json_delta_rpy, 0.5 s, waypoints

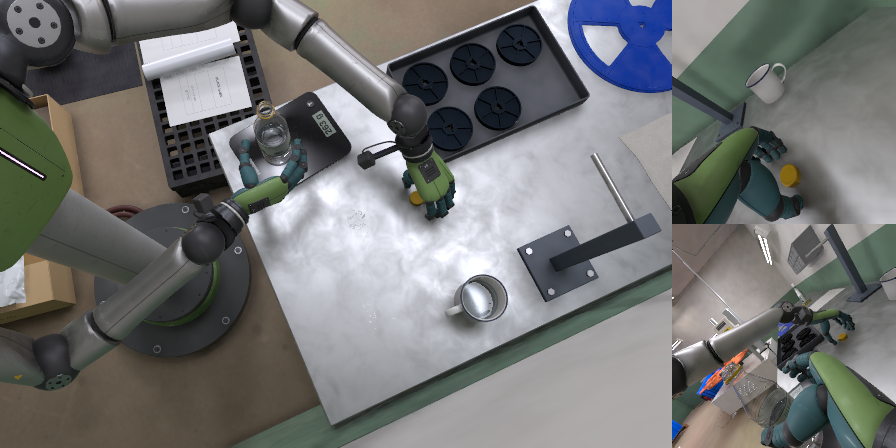R 335 325 145, -45 87 -21, 88 47 1, 82, tips 15 -1 124, 21 95 125, 4 96 125, -12 96 122, -28 98 106. L 621 414 14, 0 0 -100, -90 43 0, 62, tips 15 -9 124, 21 -87 125, 4 -85 125, -12 -86 122, -28 -88 109. Camera 627 56 1071, -12 21 -97, 87 49 0

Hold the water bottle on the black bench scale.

{"right": {"position": {"x": -24.0, "y": 45.2, "z": -15.0}, "rotation": {"roll": -0.1, "pitch": -0.1, "yaw": -0.1}, "grip": 0.67, "thumb": {"thumb_x": 0.0, "thumb_y": 9.5, "thumb_z": 0.0}, "index": {"index_x": -0.1, "index_y": -9.5, "index_z": 0.0}, "middle": {"middle_x": 0.1, "middle_y": -9.8, "middle_z": 0.0}, "ring": {"ring_x": 0.1, "ring_y": -9.9, "ring_z": 0.0}, "little": {"little_x": 0.4, "little_y": -14.0, "little_z": 3.5}}, "left": {"position": {"x": -0.6, "y": 0.3, "z": -5.4}, "rotation": {"roll": 0.1, "pitch": -0.1, "yaw": 0.0}, "grip": 0.37, "thumb": {"thumb_x": 1.1, "thumb_y": -18.5, "thumb_z": -1.1}, "index": {"index_x": 0.0, "index_y": 10.0, "index_z": 0.0}, "middle": {"middle_x": 0.1, "middle_y": 6.0, "middle_z": 0.0}, "ring": {"ring_x": 0.0, "ring_y": 2.4, "ring_z": 0.0}, "little": {"little_x": -0.1, "little_y": 1.6, "little_z": -0.2}}}
